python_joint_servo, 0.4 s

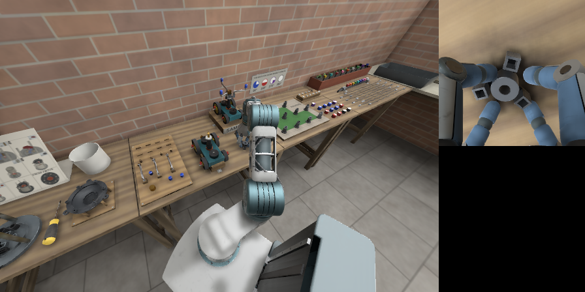R joints 112 -55 46 76 0 58 -52, 256 -553 873, 0 0 -100, 100 -9 0, 54, tips 0 -38 157, 33 0 157, 0 36 158, -36 0 157. Torso joints 585. Base. Head -54 46. Camera -13 98 1558, 40 -56 -72, -81 -59 0
arm.servo_j([1.958, -0.964, 0.799, 1.325, 0.001, 1.018, -0.903])
arm.gripper.move(0.054)
arm.move_thumb(0.000, -0.038, 0.157)
arm.move_index(0.033, 0.000, 0.157)
arm.move_middle(0.000, 0.036, 0.158)
arm.move_ring(-0.036, 0.000, 0.157)
torso.move(0.585)
base.move(0.000, 0.000, 0.000)
head.move(-0.946, 0.810)

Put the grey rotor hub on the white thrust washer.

arm.gripper.move(0.056)
arm.move_thumb(0.000, -0.039, 0.157)
arm.move_index(0.025, 0.000, 0.157)
arm.move_middle(0.000, 0.037, 0.158)
arm.move_ring(-0.029, 0.000, 0.158)
